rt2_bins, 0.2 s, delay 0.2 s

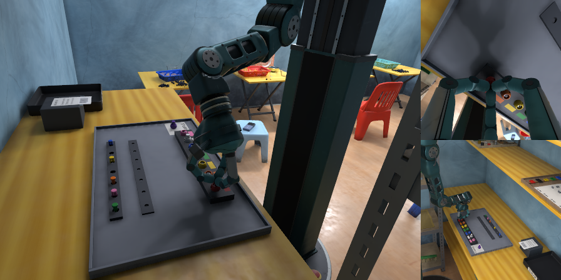R 388 144 41, 0 0 -100, 1 -100 0, 6, tips 0 -12 136, 9 5 137, -10 6 137. Base. Camera 671 536 394, -50 -74 -46, -84 54 5

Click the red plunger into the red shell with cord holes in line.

0 127 128 125 128 128 128 241 128 128 128 128 128 128 128 128 128 128 128 128
